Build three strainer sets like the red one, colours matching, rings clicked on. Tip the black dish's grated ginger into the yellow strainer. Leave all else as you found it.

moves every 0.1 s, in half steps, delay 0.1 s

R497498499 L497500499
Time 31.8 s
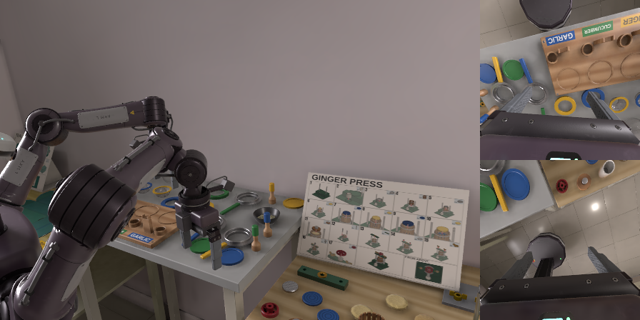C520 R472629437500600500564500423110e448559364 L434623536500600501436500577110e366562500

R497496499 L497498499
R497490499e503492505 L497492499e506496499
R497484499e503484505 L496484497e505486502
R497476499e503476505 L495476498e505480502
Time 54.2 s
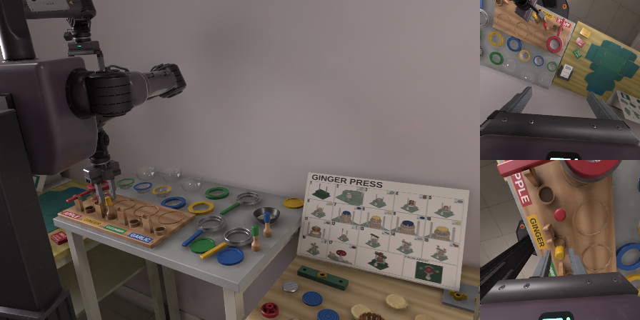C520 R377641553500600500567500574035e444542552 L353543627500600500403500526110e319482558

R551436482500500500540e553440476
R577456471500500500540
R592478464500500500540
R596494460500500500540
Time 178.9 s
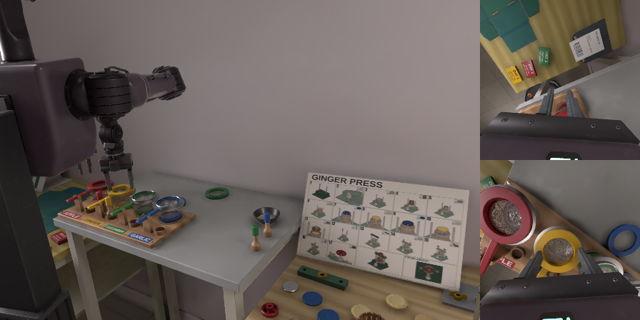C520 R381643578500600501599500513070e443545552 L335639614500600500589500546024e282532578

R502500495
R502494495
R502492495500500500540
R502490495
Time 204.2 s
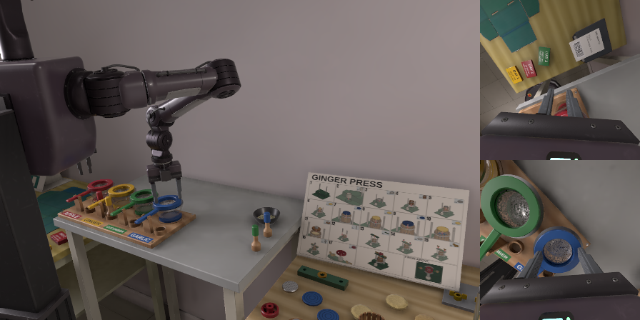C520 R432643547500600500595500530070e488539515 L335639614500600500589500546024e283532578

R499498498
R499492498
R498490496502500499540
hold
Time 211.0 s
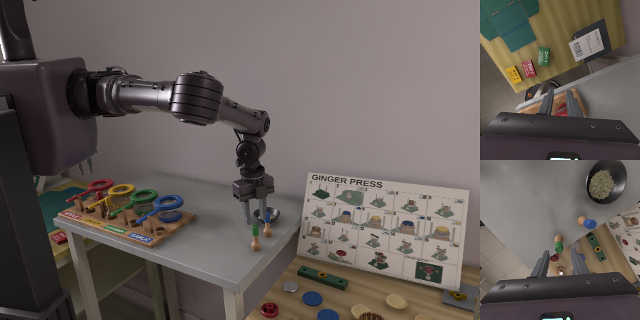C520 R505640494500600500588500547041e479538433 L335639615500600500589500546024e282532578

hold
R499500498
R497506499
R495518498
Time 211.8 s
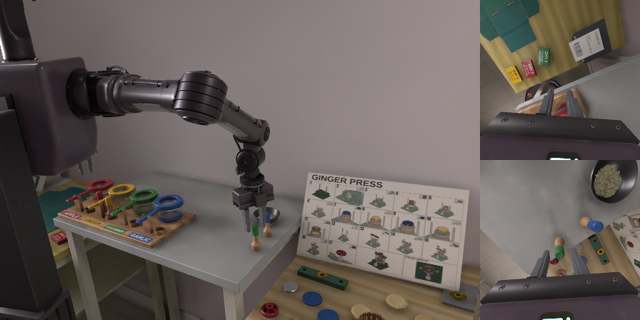C520 R505647494500600500588500547041e481538435 L335639615500600500589500546024e282532578

R498512496500502500468
R496504497
R496500497500500500500
hold
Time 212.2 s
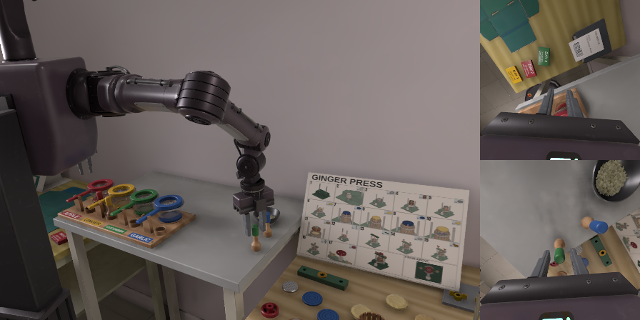C520 R505649494500600500589500546031e482538437 L335639615500600500589500546024e282532578

hold
hold
R497498499
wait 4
R495498498
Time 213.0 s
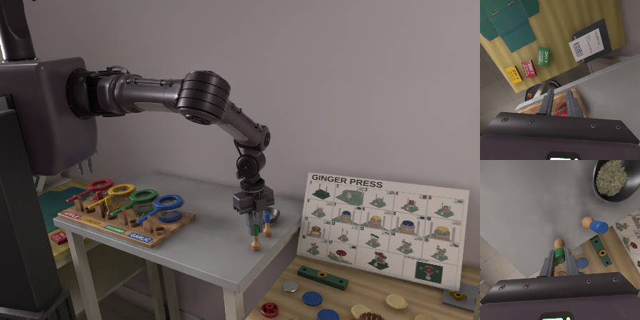C520 R505649494500600500589500546019e482538437 L335639615500600500589500546024e282532578

hold
hold
hold
R496478502500498500500
R493458508
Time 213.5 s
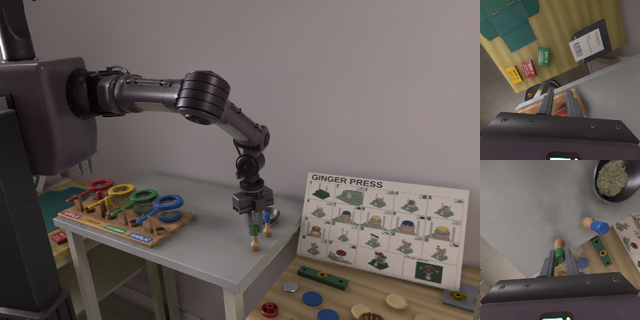C520 R504649494500600500589500546019e482538437 L335639615500600500589500546024e282532578

R477448531500496500500
R463446556500492500500e515512517
R450448571500492500500
R442452577500492500500
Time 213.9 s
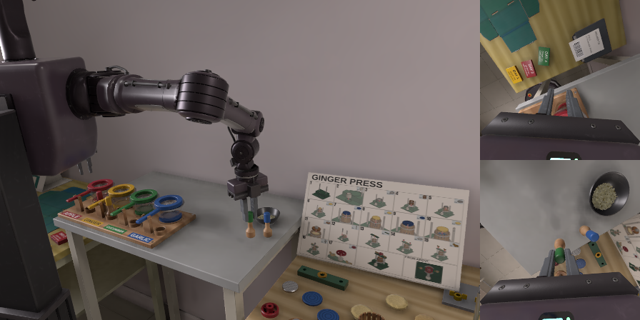C520 R500639501500600500587500549019e482538437 L335639615500600500589500546024e282532578

R435458572500492500500e535496558
R429460568500492500500
R421464565500492500500
R416468561500492500500
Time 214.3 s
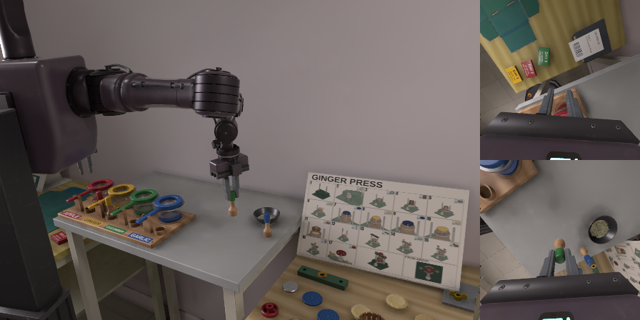C520 R486629518501600500584500555019e488538448 L335639615500600500589500546024e283531578

R414470556500494500500
R409472551501494502500
R403476547501492502500
R402478541500492500500
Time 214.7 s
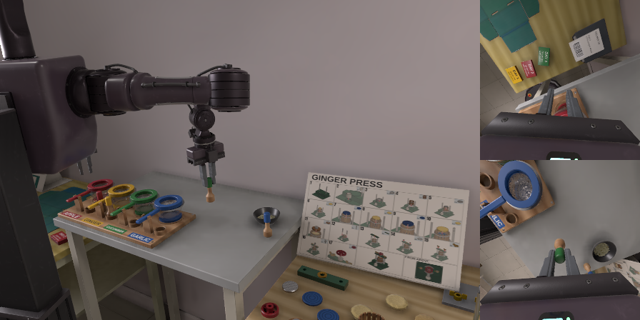C520 R468623531500600500581500559019e494539465 L335639615500600500589500546024e282531578

R400482533500492500500
R397488526500492500500e494470616 Le503502501
R393494519501492502500e482450622
R394496512500494500500e469444624
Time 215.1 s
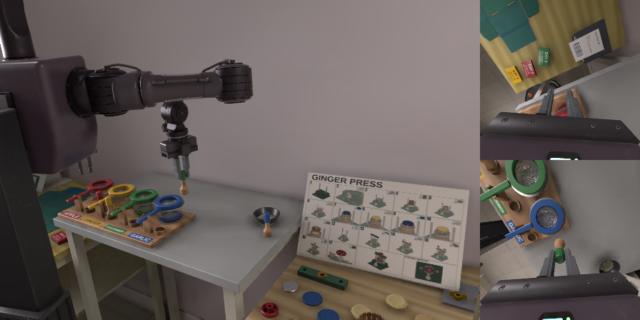C520 R445620539500600500577500564019e496537489 L335639615500600500589500546024e282531578

R391504504500494500500e451446631
R394512498500492500500e439464626
R398526492501492502500e433494613
R402540486501492502500
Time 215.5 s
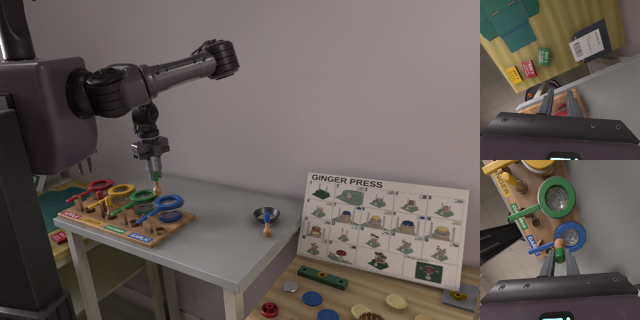C520 R422621541502600500573499568019e485526517 L335639615500600500589500546024e282531578

R418554482501492502500
R436564482499494503500
R465560488501494502500
R488546493
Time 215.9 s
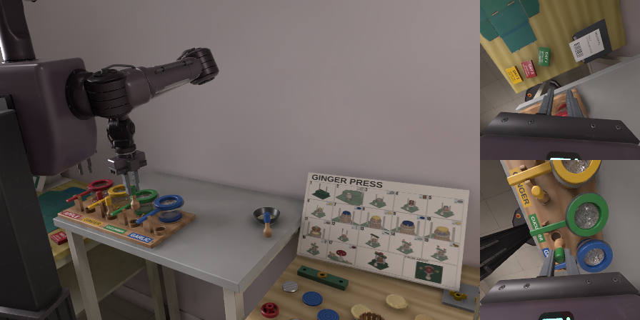C520 R404632538501600500569500572019e470533537 L335639615500600500589500546024e282532578

R497524495500498500500
hold
hold
hold
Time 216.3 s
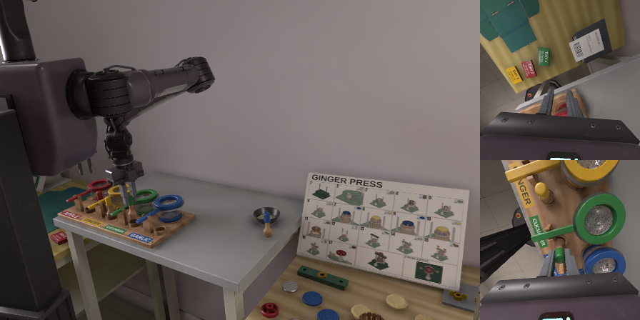C520 R402639537501600500568500574019e467538540 L335639615500600500589500546024e282532578

hold
hold
R504500498
hold
hold
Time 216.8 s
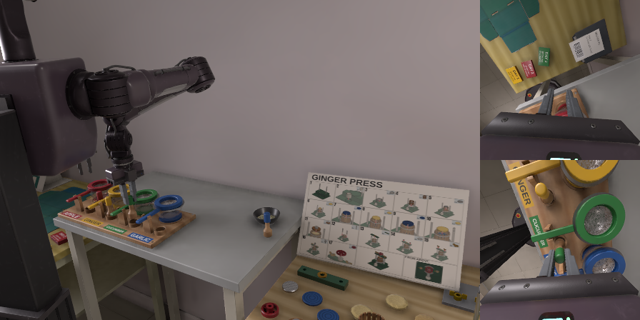C520 R402639537501600500568500574019e468538540 L335639615500600500589500546024e282532578

hold
R504508494
R505518493
R505522496501498502500
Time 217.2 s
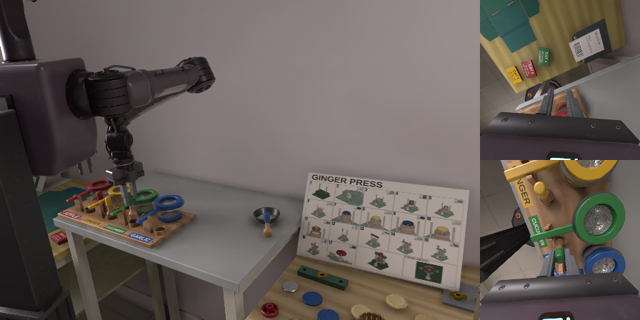C520 R402640537501600500568500574019e468538539 L335639615500600500589500546024e282532578

R501520497e502508499
R501516497e497502504
R501512497500500500516e498504501
R498506496
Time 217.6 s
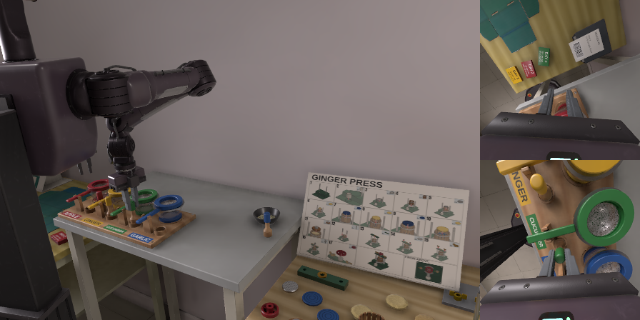C520 R403644537500600500567500574019e468540539 L335639615500600500589500546024e282532578

hold
R501502497
hold
hold
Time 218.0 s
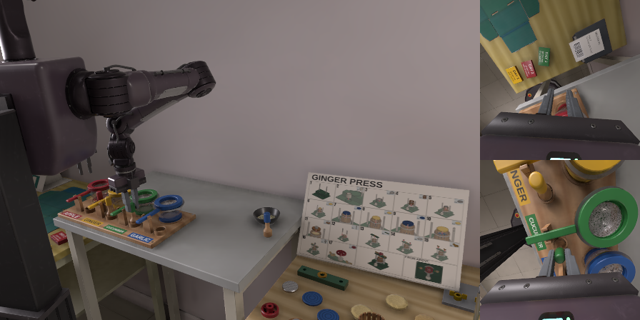C520 R403645537500600500567500574026e468541539 L335639615500600500589500546024e282532578

hold
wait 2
R500480496
R504458498
R513436505499500498500
